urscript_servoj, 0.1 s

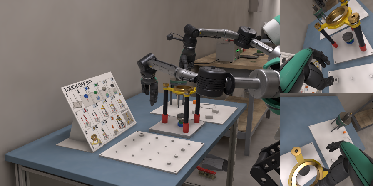R joints 125 19 -100 78 -83 101 -65, 543 -50 257, -14 29 -95, 49 -81 -32, 96, tips 15 -12 123, 24 106 124, 6 106 126, -10 40 69, -21 38 61. L joints 105 50 -91 75 120 -69 -48, 590 205 172, 0 0 -100, -34 94 0, 33, tips 15 -23 124, 24 -71 125, 6 -71 125, -10 -40 66, -21 -39 59. Torso joints 227. Base. Camera -87 1592 587, 46 -86 -24, -88 -47 1
servoj([2.1751, 0.3372, -1.7401, 1.3669, -1.4492, 1.7677, -1.1372]) # right
rq_move(0) # right
set_thumb([0.015, -0.012, 0.123]) # right
set_index([0.024, 0.106, 0.124]) # right
set_middle([0.006, 0.106, 0.126]) # right
set_ring([-0.010, 0.040, 0.069]) # right
set_little([-0.021, 0.038, 0.061]) # right
servoj([1.8247, 0.8671, -1.5841, 1.3170, 2.0901, -1.1999, -0.8457]) # left
rq_move(167) # left
set_thumb([0.015, -0.023, 0.124]) # left
set_index([0.024, -0.071, 0.125]) # left
set_middle([0.006, -0.071, 0.125]) # left
set_ring([-0.010, -0.040, 0.066]) # left
set_little([-0.021, -0.039, 0.059]) # left
set_torso([0.227])
set_base([0.000, 0.000, 0.0000])

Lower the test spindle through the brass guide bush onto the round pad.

servoj([2.1756, 0.3548, -1.7478, 1.3689, -1.4662, 1.7615, -1.1730]) # right
rq_move(28) # right
set_thumb([0.015, 0.002, 0.125]) # right
set_index([0.024, 0.094, 0.126]) # right
set_middle([0.006, 0.099, 0.126]) # right
set_ring([-0.010, 0.040, 0.066]) # right
set_little([-0.021, 0.039, 0.060]) # right
servoj([1.8250, 0.8663, -1.5844, 1.3168, 2.0897, -1.1998, -0.8449]) # left
rq_move(168) # left
set_thumb([0.015, -0.022, 0.124]) # left
set_little([-0.021, -0.040, 0.059]) # left
